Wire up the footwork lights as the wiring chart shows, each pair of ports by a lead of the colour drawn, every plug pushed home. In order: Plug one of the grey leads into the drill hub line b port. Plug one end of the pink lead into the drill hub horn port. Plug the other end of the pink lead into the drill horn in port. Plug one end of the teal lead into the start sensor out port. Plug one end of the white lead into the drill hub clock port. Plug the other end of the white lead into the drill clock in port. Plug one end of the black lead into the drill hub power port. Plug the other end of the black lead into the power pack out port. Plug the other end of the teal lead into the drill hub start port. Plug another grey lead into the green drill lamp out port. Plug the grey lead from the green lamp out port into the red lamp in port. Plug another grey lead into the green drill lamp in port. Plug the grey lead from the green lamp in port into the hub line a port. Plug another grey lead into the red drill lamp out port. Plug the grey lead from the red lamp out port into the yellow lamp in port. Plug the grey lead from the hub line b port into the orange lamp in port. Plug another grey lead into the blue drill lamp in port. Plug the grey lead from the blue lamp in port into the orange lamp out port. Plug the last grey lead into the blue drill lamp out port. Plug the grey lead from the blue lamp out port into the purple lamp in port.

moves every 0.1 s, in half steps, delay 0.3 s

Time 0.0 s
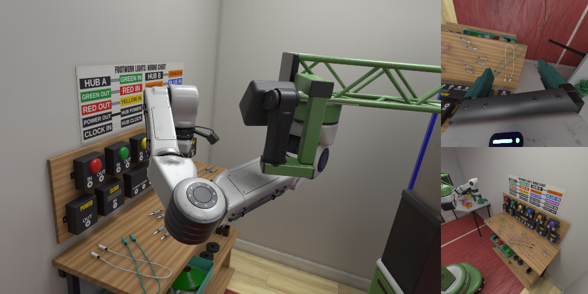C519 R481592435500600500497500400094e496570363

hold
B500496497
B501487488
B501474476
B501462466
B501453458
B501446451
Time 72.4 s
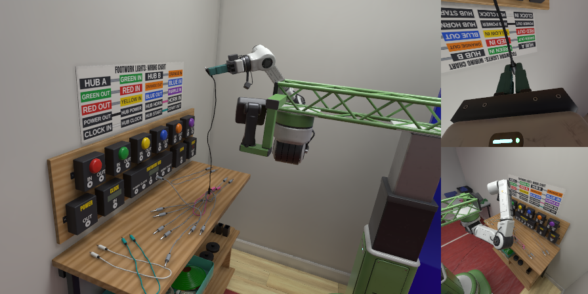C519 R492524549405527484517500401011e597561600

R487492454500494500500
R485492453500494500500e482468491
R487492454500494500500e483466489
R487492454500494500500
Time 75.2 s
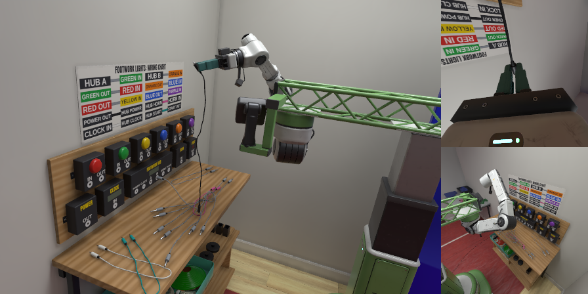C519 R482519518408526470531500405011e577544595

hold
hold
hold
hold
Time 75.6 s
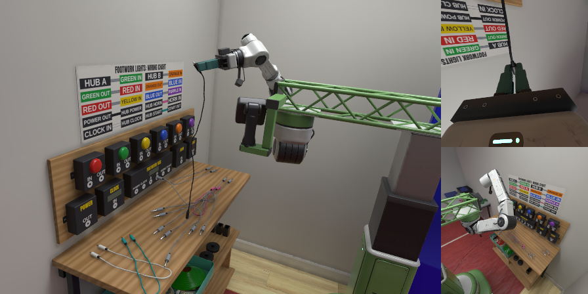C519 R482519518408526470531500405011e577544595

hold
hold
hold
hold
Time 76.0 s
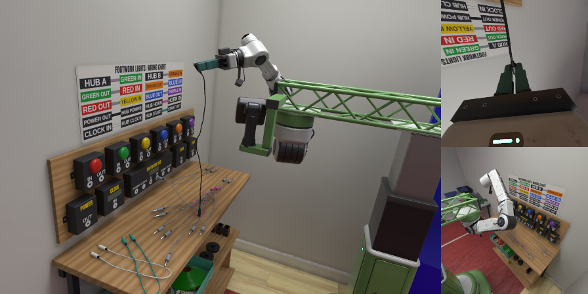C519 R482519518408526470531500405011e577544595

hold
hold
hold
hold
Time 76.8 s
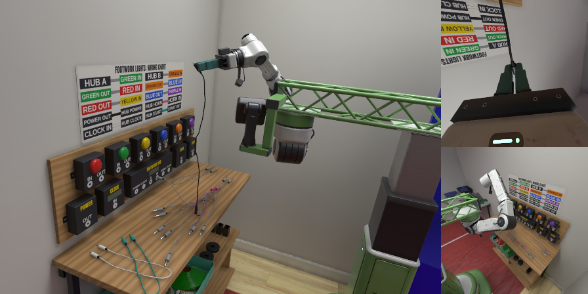C519 R482519518408526470531500405011e577544595

hold
hold
hold
hold
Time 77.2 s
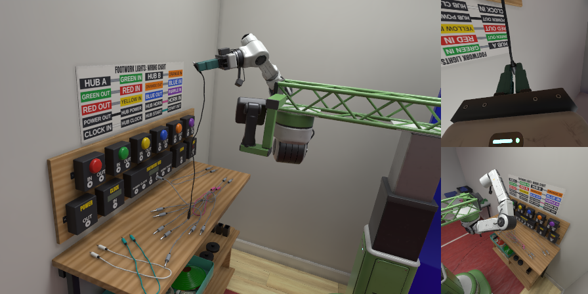C519 R482519518408526470531500405011e577544595

hold
hold
hold
hold
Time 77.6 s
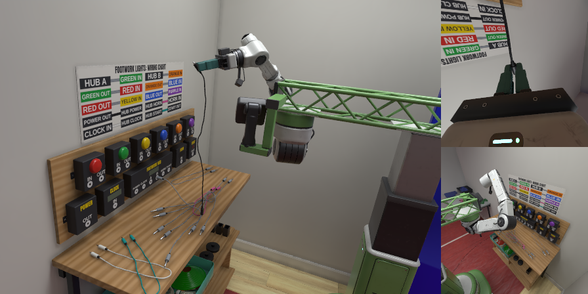C519 R482519518408526470531500405011e577544595

hold
hold
hold
hold
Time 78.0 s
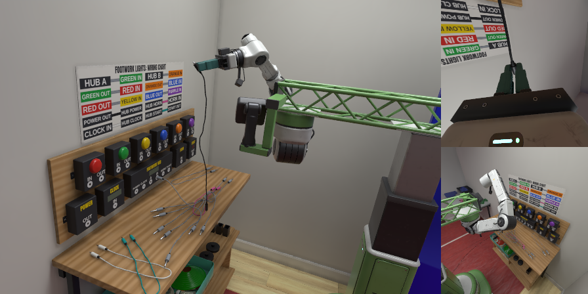C519 R482519518408526470531500405011e577544595

hold
hold
hold
hold
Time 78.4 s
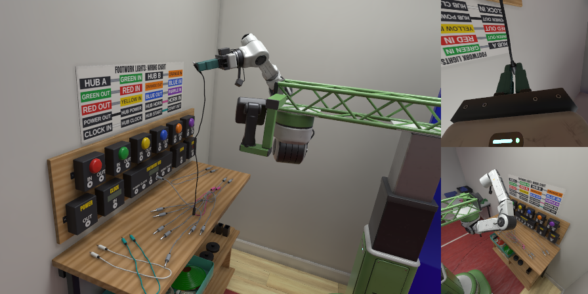C519 R482519518408526470531500405011e577544595

hold
hold
hold
R501502498
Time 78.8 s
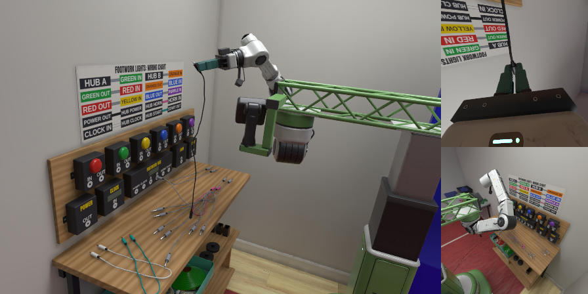C519 R482519518408526470531500405011e577544595

R502506496
R504514491
R506518487
R506520487
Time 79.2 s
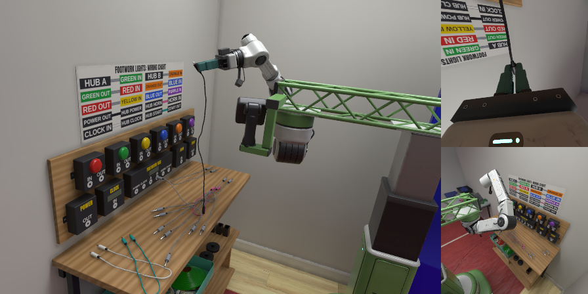C519 R483519518408526470531500405011e577544595

R505524489
R505534494500502500500
R507544503500504500500
R508554515501508498500
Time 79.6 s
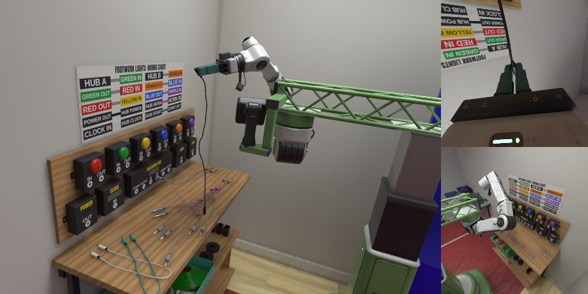C519 R483523516408526470531500405011e578544595

R508562529500512496500
R510566545502522492500
R513566566502534487500
R518566587502544481500
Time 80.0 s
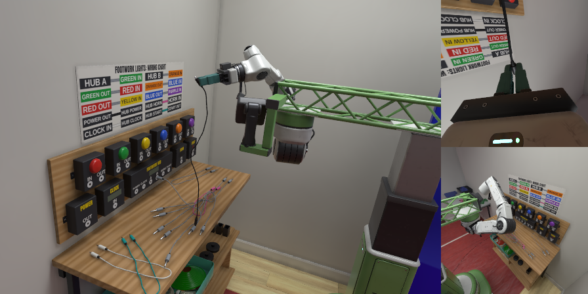C519 R485533517407526474527500404011e581547596

R522568602501552474500
R523570609498556472500e534480481
R525570610495556473500e500502500
R528572611492556474500e498506504
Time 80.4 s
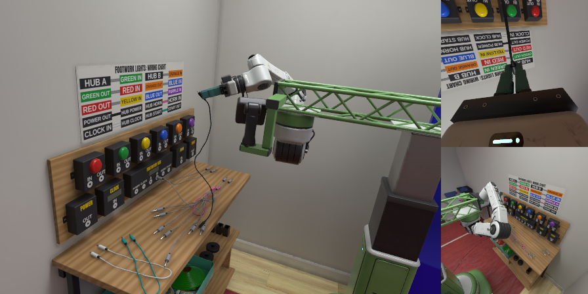C519 R488547532407536498502500400011e593546595

R532574613492556474500e497514507
R535580617490556475500e503518508
R535584617487554476500
R539582617485554480500
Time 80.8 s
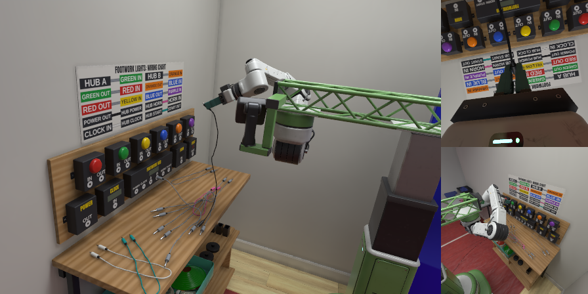C519 R493562555421553531462499407011e597546593

R540584615483552481500
R540584615482552482500
R539586612481550484500
R540588606483546489500
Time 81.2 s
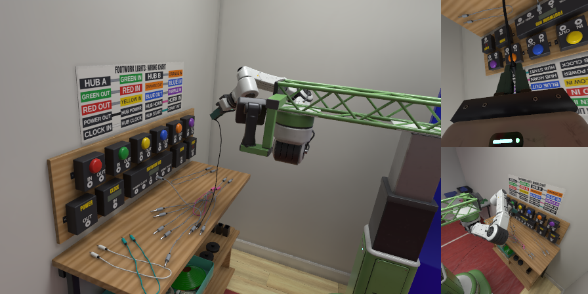C519 R501579579447567551430499428011e600549594

R542592601485544490500
R545596595487540494500
R547598592488536497500e521562512
R548598590488532497500e522566510
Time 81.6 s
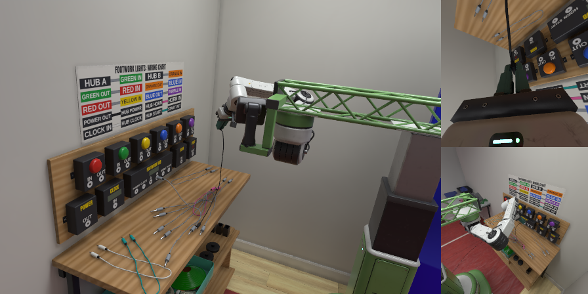C519 R509598602473579556410500457011e603554595

R546598589488532497500e518564509
R546598589489534499500
R546598589491534500500
R542596583491528500500
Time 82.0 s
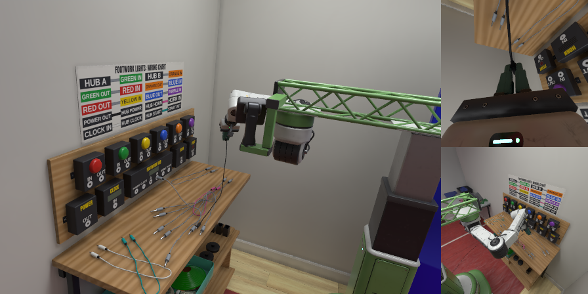C519 R519618622490584553402500481011e607566598

R537594576491522500500
R531590564494516499500
R526586557496512500500e499558502
R523584553497510501500
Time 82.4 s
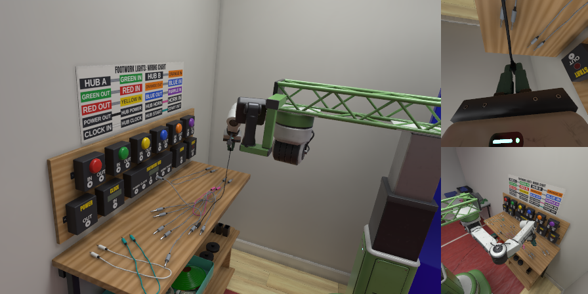C519 R528639639501588547400500503011e609578599

R523584553497508501500
R519582552497506501500
R520578550497506501500
R518570546497504501500
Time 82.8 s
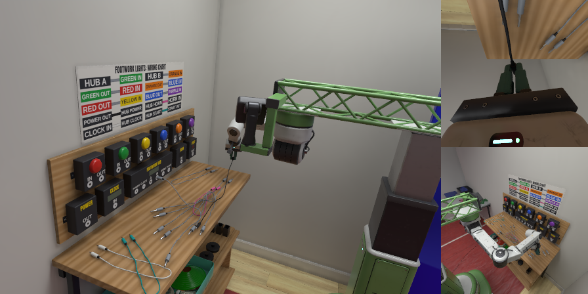C519 R534657652506590544401500513011e608590599

R516562541499502502500
R511552532
R509542522
R505532513e495524497
